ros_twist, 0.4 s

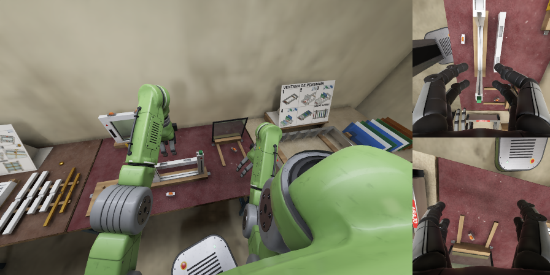R 327 -406 161, 0 0 -100, 0 100 0, 126, tips 18 -74 147, 18 74 147, -18 74 147, -18 -74 147. L 513 -53 307, 0 -1 -100, 96 -27 0, 46, tips 19 31 147, 18 -31 146, -18 -31 147, -18 31 147. Base. Camera 104 -35 799, 60 -29 -75, -43 -90 0

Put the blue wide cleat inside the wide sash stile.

right_twist: {linear: {x: 0.000, y: -0.001, z: 0.000}, angular: {x: 0.00, y: 0.00, z: 0.00}}
right_gripper: {position: 0.126}
right_thumb: {thumb_x: 0.000, thumb_y: 0.000, thumb_z: 0.000}
right_index: {index_x: 0.000, index_y: 0.000, index_z: 0.000}
right_middle: {middle_x: 0.000, middle_y: 0.000, middle_z: 0.000}
right_ring: {ring_x: 0.000, ring_y: 0.000, ring_z: 0.000}
left_twist: {linear: {x: 0.060, y: 0.227, z: 0.009}, angular: {x: 0.00, y: 0.00, z: 0.00}}
left_gripper: {position: 0.047}
left_thumb: {thumb_x: 0.000, thumb_y: 0.000, thumb_z: 0.000}
left_index: {index_x: 0.000, index_y: 0.000, index_z: 0.000}
left_middle: {middle_x: 0.000, middle_y: 0.000, middle_z: 0.000}
left_ring: {ring_x: 0.000, ring_y: 0.000, ring_z: 0.000}
cmd_vel: {linear: {x: 0.000, y: 0.000}, angular: {z: 0.000}}
